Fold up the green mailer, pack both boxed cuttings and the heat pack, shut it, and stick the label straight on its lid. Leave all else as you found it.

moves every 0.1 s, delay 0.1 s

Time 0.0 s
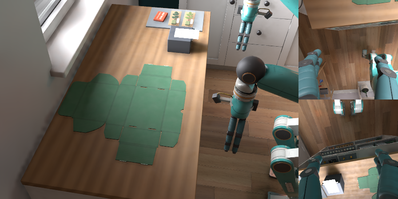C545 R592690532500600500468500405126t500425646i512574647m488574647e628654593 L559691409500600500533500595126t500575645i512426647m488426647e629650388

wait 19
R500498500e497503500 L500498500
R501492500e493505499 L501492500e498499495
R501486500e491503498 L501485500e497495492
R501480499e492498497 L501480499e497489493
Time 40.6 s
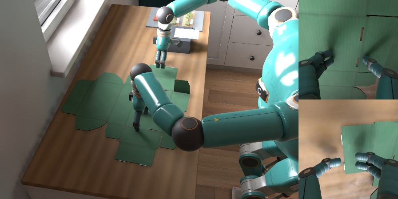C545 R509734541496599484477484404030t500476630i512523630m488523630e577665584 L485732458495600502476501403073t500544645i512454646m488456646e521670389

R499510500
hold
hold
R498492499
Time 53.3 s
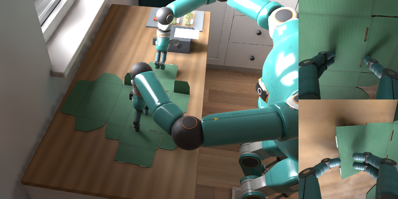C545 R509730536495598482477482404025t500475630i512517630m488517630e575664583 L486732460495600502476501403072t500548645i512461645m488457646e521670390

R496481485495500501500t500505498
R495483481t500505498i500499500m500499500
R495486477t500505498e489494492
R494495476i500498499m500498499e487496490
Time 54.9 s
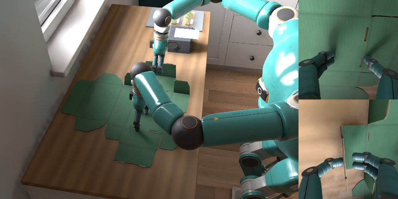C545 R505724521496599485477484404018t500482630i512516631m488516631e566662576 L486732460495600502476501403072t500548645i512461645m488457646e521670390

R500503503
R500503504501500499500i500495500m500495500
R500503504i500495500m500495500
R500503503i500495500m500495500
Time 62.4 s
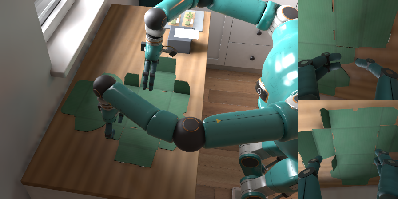C545 R497697484495600503477502403126t500426645i512574647m488573646e546647540 L463724441503599515476515404031t500524630i512477631m488476630e522667387

R498535490 L494530496500500499500
R498548492501500499500 L495530497
R499549497 L498519500
R500548500e499522502 L500513500
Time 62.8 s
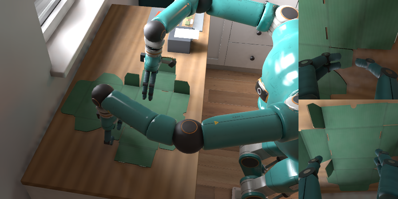C545 R497709481496600504477503403126t500426645i512574647m488573646e544654539 L462733440504599515476515404030t500524629i512477631m488476630e522672389

R501544500 L500510500
R500535500 L500506500
R500526500
R500519501
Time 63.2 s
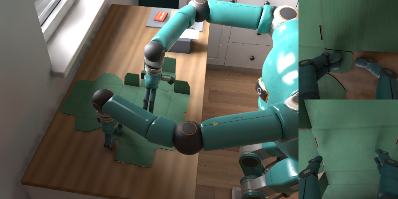C545 R497729481496600504477503403126t500426645i512574647m488573646e543665538 L462737440504599515476515404030t500524629i512477631m488476630e522674389

R500515500 Lt500501501
R500510500i500499500
L499501500501500500500
hold
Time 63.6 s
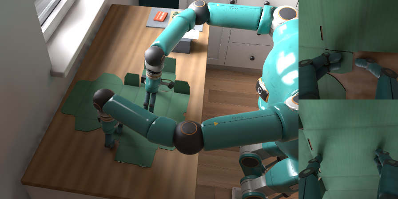C545 R497733481495600502477501403126t500426645i512574646m488573646e544667539 L462737440504599514476515404030t500524630i512477631m488476630e522674389

Ri500498501
R500509500 L500502500
R500512499i500498501 L501503503500499500500
R500515498t500501501 L502504506
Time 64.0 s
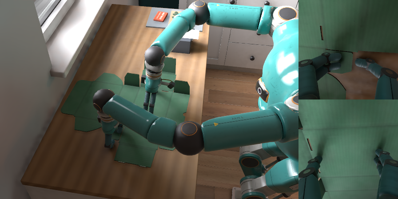C545 R497733481495600501478500403126t500425645i512574646m488573646e544667540 L462737440504599515476516404030t500524629i512477631m488476630e522674389

R500516499i500498501 L502504508500499499500
L502504508
Ri500499501 L501504506
Rt500504501
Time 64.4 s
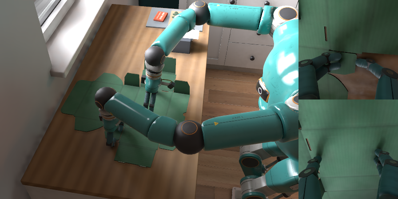C545 R497733481495600501478499403126t500424645i512572646m488573647e544667540 L463737442503599515477515404032t500526629i512477631m488476630e522675390

Rt500504502
Lt500498501
Rt500505502 Lt500497501
Ri500500501
Rt500505502m500500501 L500504503t500496501
Rt500506502 L500501504
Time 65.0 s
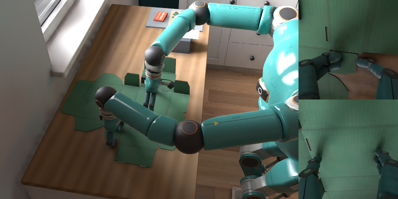C545 R497733481495600501478500403126t500424645i512573647m488574647e544667540 L463737442503599514477515404033t500526630i512477631m488476630e522675390

L500498504t500495500
Rm500499500 L500495504
Rt500506503 L500492504t500494498
Rt500507503 L500487506503500500500t500493497
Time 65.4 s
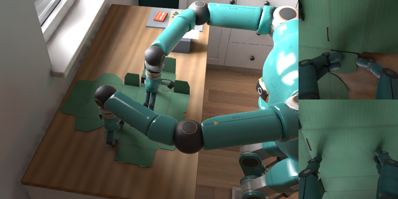C545 R497733481495600501478500403126t500424645i512573647m488573647e544667540 L463735443504599515477515404033t500527632i512477631m488476630e522674390

Rm500499500 L501483508505500499500
L501481512506500498500t500492496
L502480516506501498500
Rt500508503 L504482521505501499500
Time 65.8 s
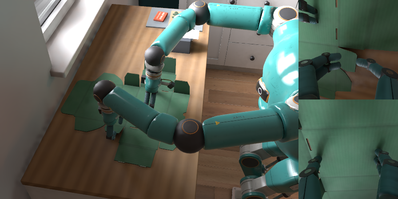C545 R497733481495600501478500403126t500424645i512573647m488573647e544667540 L464727445505598520478521405032t500525630i512477631m488476630e522672389

L505487525t500494498e498490509
L505497528e498495515
L505504529502500499500t500499502e499502516
Rt500508502m500498500 L505509528506500498500t500502503
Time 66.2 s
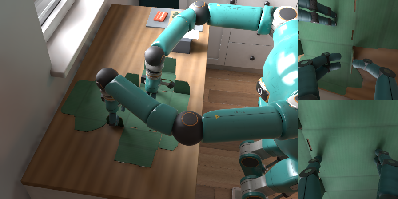C545 R497733481495600501478500403126t500425645i512574647m488573647e544667540 L466722455505597524477524406023t500517624i512477631m488476630e521668392

L504512527510500497500t500505505
Rt500508502 L503513524512500497500t500506504
Ri500498501 L503513522512500497500t500505503
Ri500497501 L502516517508500498500t500504502
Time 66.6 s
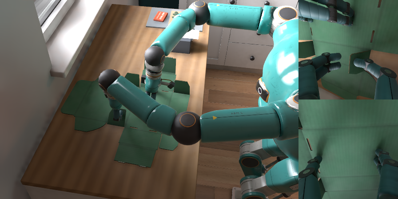C545 R497733481495600501478500403126t500425645i512574647m488572646e544667540 L469726466509592537479538410028t500522629i512477631m488476630e521673396

Rt500509504 L501517513504500499500t500503502
L500514509502500500500
Rm500500501 L500511505t500502500
Ri500497501 L499508502t500501500
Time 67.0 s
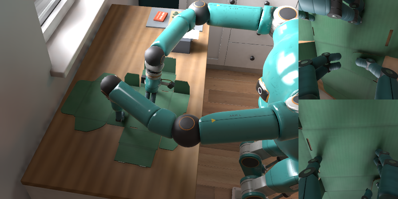C545 R497733481495600501478500403126t500425645i512574646m488572646e544667539 L470732472510590542479544412032t500525631i512477631m488476630e521678398

Rt500510503 L499504501t500500499
Ri500496501 L498498498
L497489494500500499500
Ri500496502 L495481487496500500500
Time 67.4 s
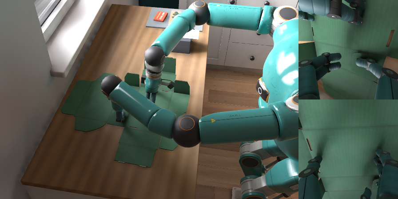C545 R497733481495600502478500403126t500425645i512574646m488573647e544667539 L470731471510590542479543412032t500525630i512477631m488476630e522678398

Ri500495502 L494479482492500502500t500499500
L493478477491500502500
Ri500495503 L494478473492500502500e498479489
Rt500511504 L504484470492500501500
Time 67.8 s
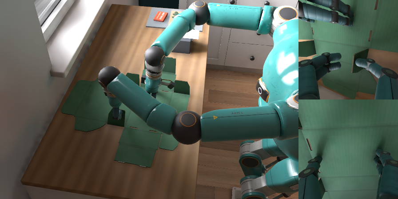C545 R497733481495600502478500403126t500425645i512574646m488573647e544667539 L468721463507594532478533408031t500525630i512477631m488476630e521672396

Ri500494503 L517492468493500501500
L528500469495500501500
L536506471496500500500
L540509472496500499500
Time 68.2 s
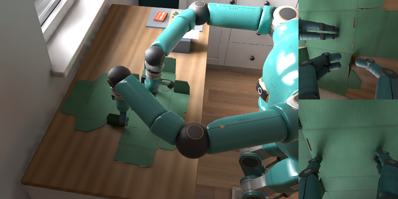C545 R497733481495600501478500403126t500425645i512574646m488573647e544667539 L477717449504597524478524406031t500524630i512477631m488476630e523667381

Ri500494503 L540509472496500499500e515498460
Ri500493503 L540509472497500500500e518494460
L540509473497500500500
Rm500500499 L537511474496501500500
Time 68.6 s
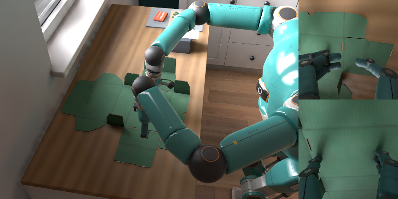C545 R497733481495600501478500403126t500425645i512574647m488573647e544667539 L495720437503598519478519404031t500524630i512477631m488476630e530667363

Rt500511504 L532515477497501499500
L520524485498500499500
L508531493
Ri500492502 L501529498
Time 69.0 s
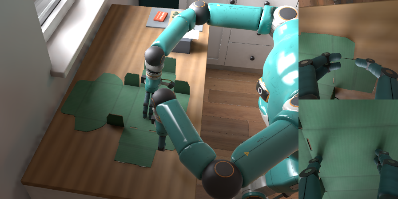C545 R497733481495600501478500403126t500426646i512574647m488573646e544667539 L507730429503599515477515404031t500524630i512477631m488476630e537668352

L499521500
L498515500
Ri500492503m500500501 L498511500
Rt500512504 L498507500
